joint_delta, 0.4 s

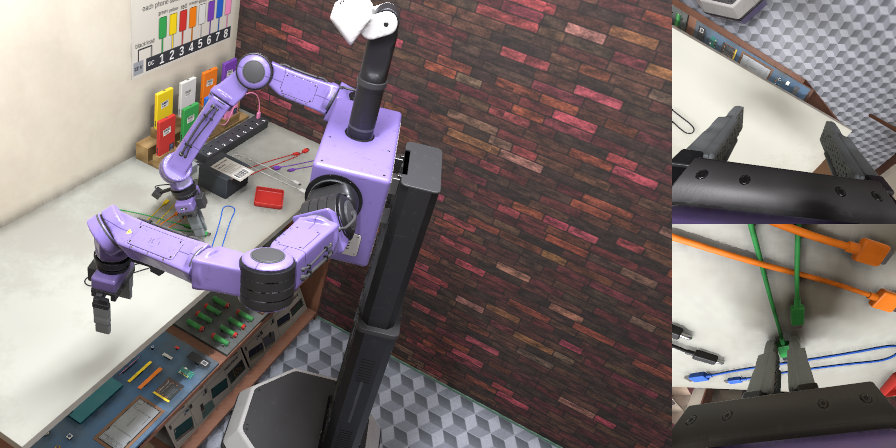R joints 107 -1 22 83 -8 -60 -139, 433 -112 17, -38 -4 -93, 11 -99 0, 14. L joints 148 76 24 108 -53 -93 51, 450 420 199, 0 0 -100, 0 100 0, 94. Torso joints 824. Base. Camera 32 1331 1215, 2 -80 -59, -97 -15 18

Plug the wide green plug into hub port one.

R525497501538505496517486 L501502499501499499501500 B500500500
